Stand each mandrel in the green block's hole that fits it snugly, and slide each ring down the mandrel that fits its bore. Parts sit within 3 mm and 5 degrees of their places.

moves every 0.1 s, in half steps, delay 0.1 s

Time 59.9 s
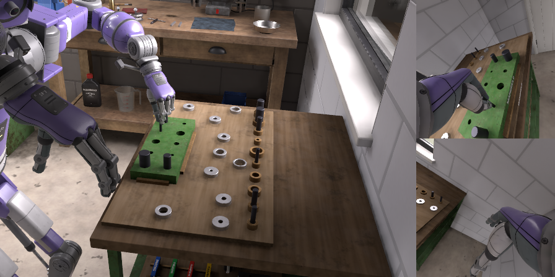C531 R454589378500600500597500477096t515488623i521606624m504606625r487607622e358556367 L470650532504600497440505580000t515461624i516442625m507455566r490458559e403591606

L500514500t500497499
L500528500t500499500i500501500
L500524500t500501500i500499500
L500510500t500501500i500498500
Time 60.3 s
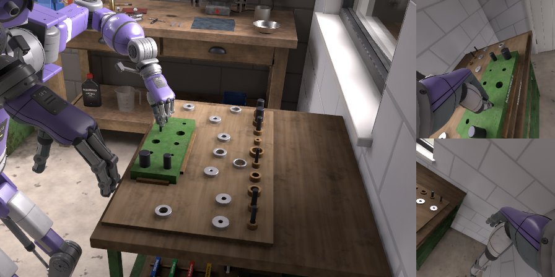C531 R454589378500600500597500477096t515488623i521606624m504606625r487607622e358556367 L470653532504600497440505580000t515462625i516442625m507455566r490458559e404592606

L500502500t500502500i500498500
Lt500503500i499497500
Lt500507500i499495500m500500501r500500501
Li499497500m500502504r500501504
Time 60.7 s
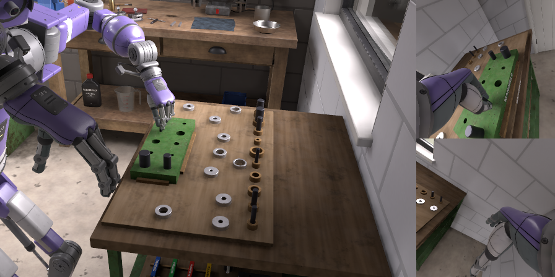C531 R454589378500600500597500477096t515488623i521606624m504606625r487607622e358556367 L470655532504600497440505580001t515464625i516439626m507455566r490458559e404592606

Li500499500m499501505r500501505
Lm499501505r500501505
L500498500
L500486500m500500502r500500502
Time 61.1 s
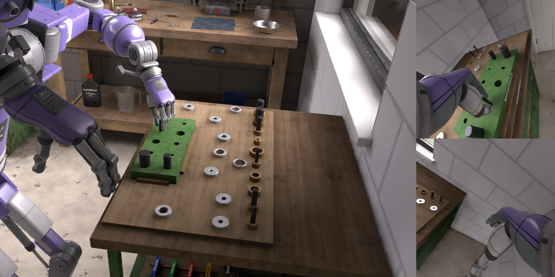C531 R454589378500600500597500477096t515488623i521606624m504606625r487607622e358556367 L470655532504600497440505580008t515470625i515437626m506457571r490460564e404592606

L503472502m500500502
L523464508500494500500
L546460516500490500500t500502500i500498500
L570466523502486501500t500508500i500492500
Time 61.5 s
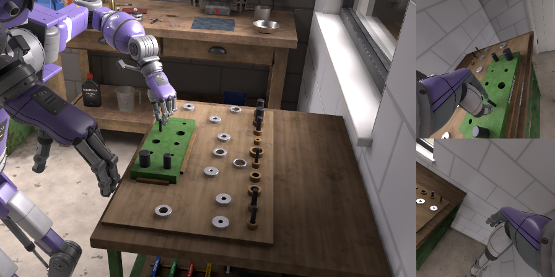C531 R454589378500600500597500477096t515488623i521606624m504606625r487607622e358556367 L472649533505600497439505579008t515470625i515437626m506457574r490460566e404591606

L586476530501480503500t500510500i500490500
L595484534499478502500
L597488535500478500500
L597494535502478501500e559504480
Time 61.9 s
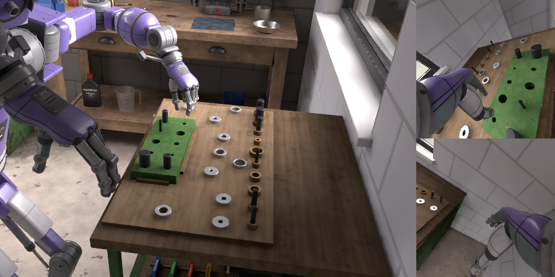C531 R454589378500600500597500477096t515488623i521606624m504606625r487607622e358556367 L492643540503600498428504569022t515479625i516427626m506457574r490460566e416593603

L598496534502478501500e561500477
L596498533502480501500e558500473
L598502534502478501500e561504468
L599502536503478499500e564504462
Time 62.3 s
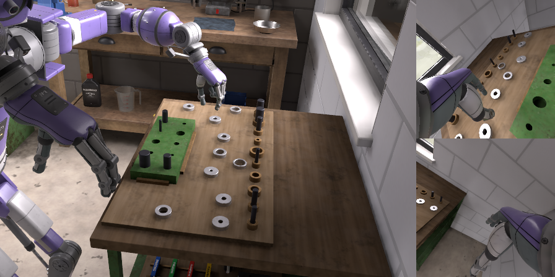C531 R454590378500600500597500477096t515488623i521606624m504606625r487607622e358556367 L510642547502600498419502559023t515480625i516427626m506457574r490460566e426593599

L597504535503478499500e564502458
L597506535502478501500
L597508535502478501500
L590510532503480499500
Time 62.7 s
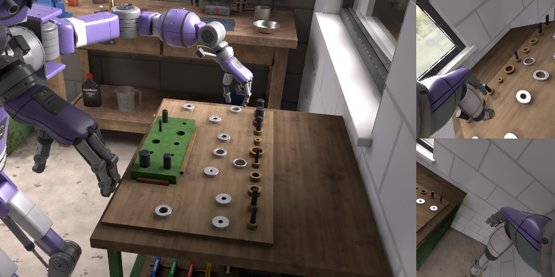C531 R454589378500600500597500477096t515488623i521606624m504606625r487607622e358555367 L534643555500600499410500543023t515480625i516427626m506457574r490460566e444595586

L579512527503482499500
L557512520501488498500
L532512513501492498500
L514510508
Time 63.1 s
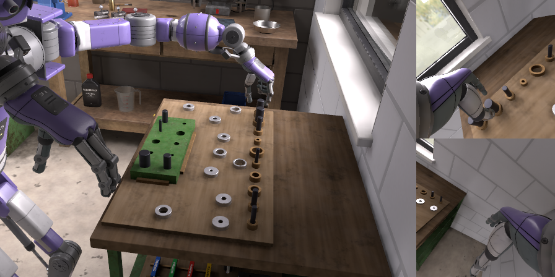C531 R454589378500600500597500477096t515488623i521606624m504606625r487607622e358555367 L548645560499600499406500533023t515480625i516427626m506457574r490460566e453596576

hold
hold
hold
hold
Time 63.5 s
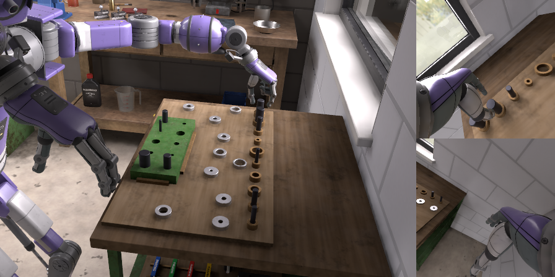C531 R454589378500600500597500477096t515488623i521606624m504606625r487607622e358555367 L550646561500600499405500531023t515480625i516427626m506457574r490460566e454596574

hold
hold
L502510501
L502522501t500495500i499503500
L500534500t500493500i499505500
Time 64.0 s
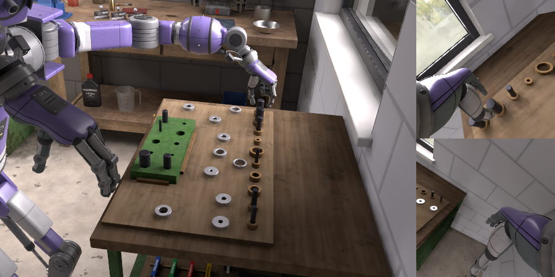C531 R454589378500600500597500477096t515488623i521606624m504606625r487607622e358555367 L550648561500600499405500531023t515480625i516427626m506457574r490460566e454597574

L500538500i500506500
L500530500t500495500i500506500
L500522500t500495500i500506500
Lt500498500i500506500
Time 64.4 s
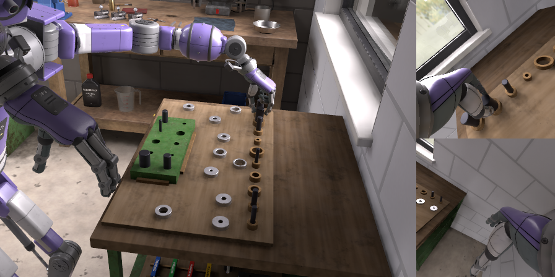C531 R454589378500600500597500477096t515488623i521606624m504606625r487607622e358555367 L550655561500600499405500531013t515473625i515433626m506457574r490460566e454600573

L500504500t500498499i500503499
Lt501491497i502509497m500500499r500500499
Lt502483495i503516495m500500497r500500497
Lt502479493i503520493
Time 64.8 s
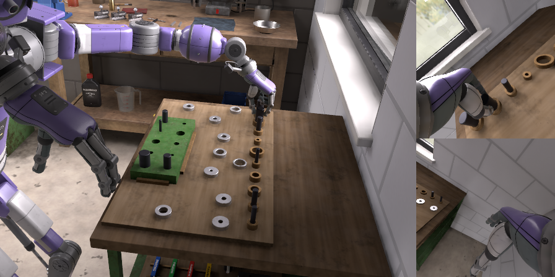C531 R454589378500600500597500477096t515488623i521606624m504606625r487607622e358555367 L550655561500600499405500531011t515472624i516435625m506457573r490460565e454601573

Lm500500497r500500497
Lm500500497r500500497
L500498500m500500497
L500494500m500500497r500500497
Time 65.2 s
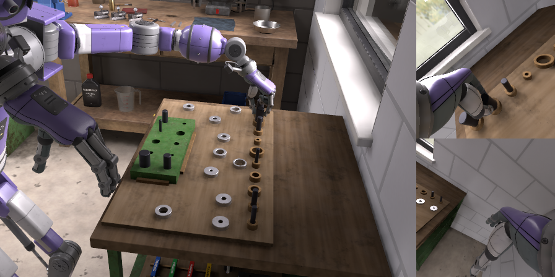C531 R454589378500600500597500477096t515488623i521606624m504606625r487607622e358555367 L550656561500600499405500531010t515471624i515436625m506457569r490459561e454601573

L500482500
L498470499m500500497r500499497
L488456493501504498500e488474521
L471448486501508498500m500500497r500499498
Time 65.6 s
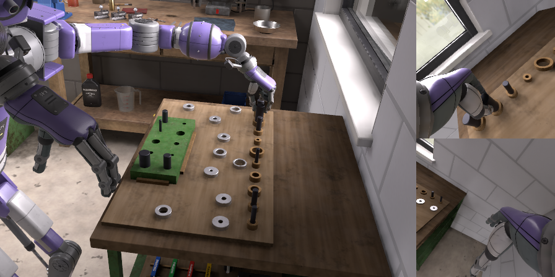C531 R454589378500600500597500477096t515488623i521606624m504606625r487607622e358555367 L550652561500600500405500532010t515471624i515435625m506457566r490459558e454599574

L446446474500514500500
L425458463499520502500m500499498r500499499
L414468457499524502500
L411476455499526502500
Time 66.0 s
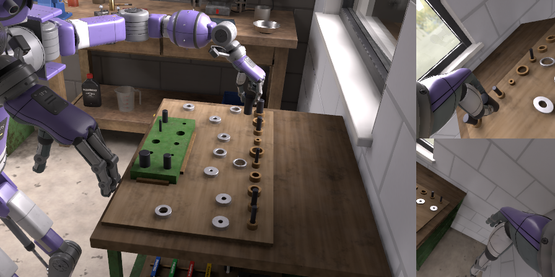C531 R454589378500600500597500477096t515488623i521606624m504606625r487607622e358555367 L537642554500600500410500543010t515471624i515435625m506456563r490458556e446594584

L412480453499526502500
L409484454499528502500
L409486454499526502500
L409490454499526502500
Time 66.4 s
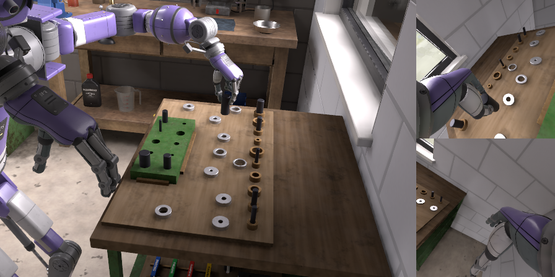C531 R454589378500600500597500477096t515488623i521606624m504606625r487607622e358555367 L517638545500600501420500559010t515471624i515435625m506456563r490458556e434593594

L408492451499528502500
L412494453499526502500
L414498457499524502500
L425502463499522502500
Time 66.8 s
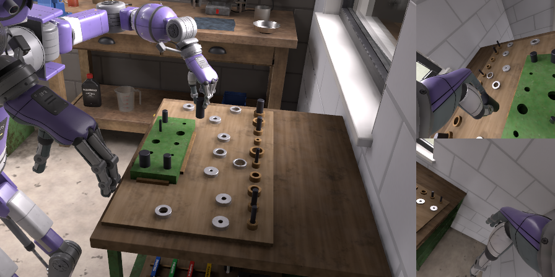C531 R454589378500600500597500477096t515488623i521606624m504606625r487607622e358555367 L495637534501600501434500575010t515471624i515435625m506456563r490458556e424593600

L448504474499516502500
L470506484499510502500
L487504491
hold
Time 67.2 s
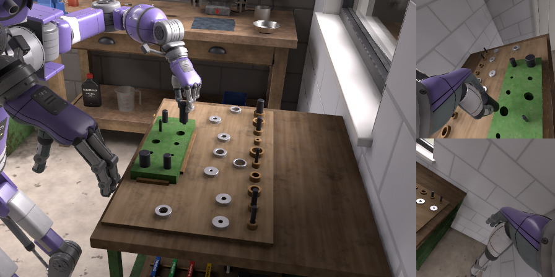C531 R454589378500600500597500477096t515488623i521606624m504606625r487607622e358555367 L488638530500600500440500580010t515471624i515435625m506456563r490458556e421593601

L500498500
hold
hold
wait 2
L495520502497500501500
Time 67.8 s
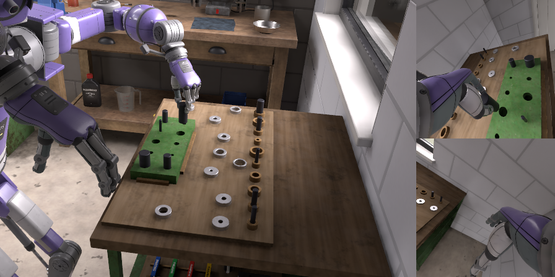C531 R454589378500600500597500477096t515488623i521606624m504606625r487607622e358555367 L488638530500600500440500580010t515471624i515435625m506456563r490458556e421593601

L489542503
L491546504497500501500
L495538502
L499526502
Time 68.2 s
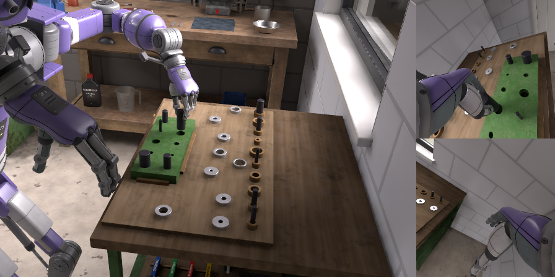C531 R454589378500600500597500477096t515488623i521606624m504606625r487607622e358555367 L486646530499600498440501580010t515471624i515435625m506456563r490458556e419594602

L499516502
L500508500t501481494m500499499r500499499
hold
hold
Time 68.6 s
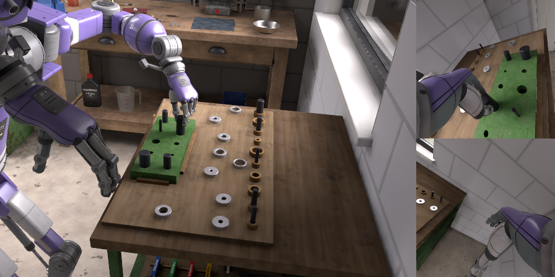C531 R454589378500600500597500477096t515488623i521606624m504606625r487607622e358555367 L486650530499600498440501580011t515471624i515435625m506455563r490457556e419594602

hold
L500514500t500490497i501510497
L500528500t501500500i500501500
L500524500t500501500i500499500
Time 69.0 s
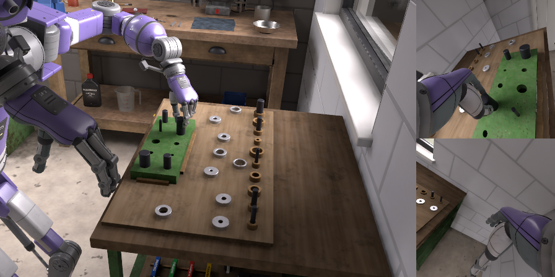C531 R454589378500600500597500477096t515488623i521606624m504606625r487607622e358555367 L486653530499600498440501580012t515472624i515435625m506455562r490457555e420595601

L500510500t500501500i500498500
Lt500501500i500498500
L498498499t500502500i500497500
L500482500t500506500i500494500m500501504r500502504
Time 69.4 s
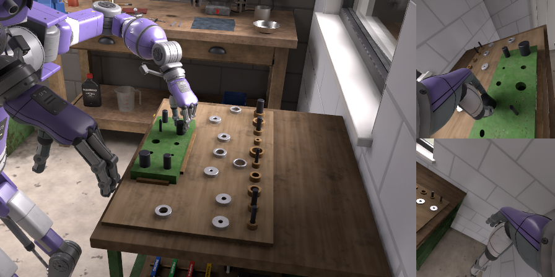C531 R454589378500600500597500477096t515488623i521606624m504606625r487607622e358555367 L486654530499600498440501580016t515474624i515432625m506455562r490457555e420595601

L504464505500498500500i500495500m500501506r500501505
L523450517500488500500r500501505
L544448531500478500500t500501500m500500506r500501506
L562458541500470500500m500500506
